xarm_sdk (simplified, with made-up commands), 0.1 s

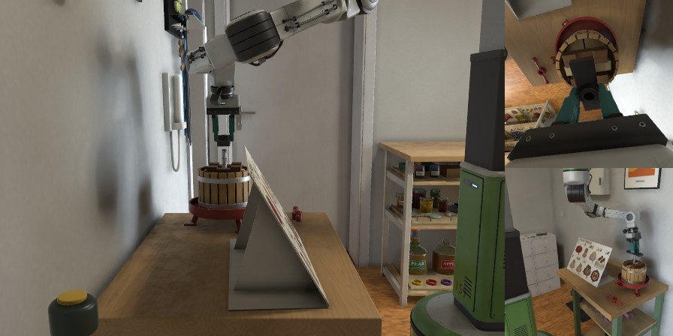R 680 -126 274, 0 -20 -98, 100 3 0, 36. Base. Camera 573 1255 410, 2 -99 -17, -100 -1 -1
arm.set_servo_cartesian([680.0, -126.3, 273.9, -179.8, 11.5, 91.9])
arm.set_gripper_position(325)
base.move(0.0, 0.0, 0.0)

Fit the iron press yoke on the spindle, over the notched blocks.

arm.set_servo_cartesian([680.9, -125.6, 261.5, -180.3, 11.8, 91.0])
arm.set_gripper_position(5)
base.move(-0.1, 0.1, 0.0)
